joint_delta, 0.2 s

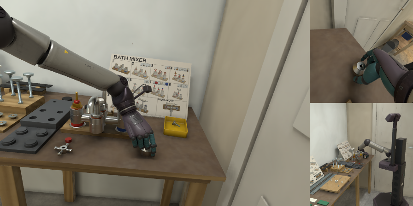R joints -32 64 -55 82 8 62 123, 567 -138 22, 18 -19 -97, -62 -78 4, 42, tips 15 8 125, 15 85 126, 6 44 70, -10 41 61, -22 40 56. Torso joints 604. Base. Camera 35 -284 407, 90 23 -36, 29 -95 12

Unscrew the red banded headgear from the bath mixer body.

R492475487500489522490499t500500500i500501500m500499504r500500503l500500502
